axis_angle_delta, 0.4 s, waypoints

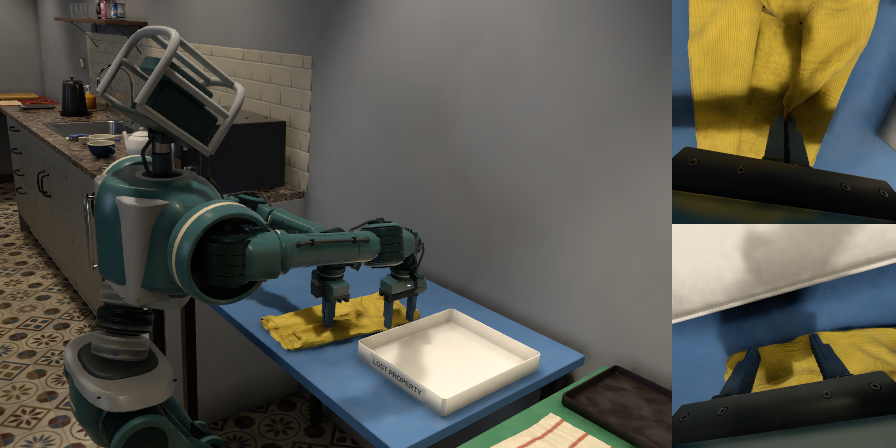R 588 -119 816, 1 1 -100, -100 2 -1, 64. L 410 -52 830, 0 2 -100, -11 -99 -1, 3. Base. Camera -388 -1090 1507, 58 75 -31, 80 -60 5

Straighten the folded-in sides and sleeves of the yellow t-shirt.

right position: 0.0 0.0 -0.7; rotation: -0.57 0.81 0.13 0.3
left position: 0.1 0.3 -0.8; rotation: 0.21 0.97 0.13 0.1; gripper: 2.1
base: 0.0 0.0 0.0
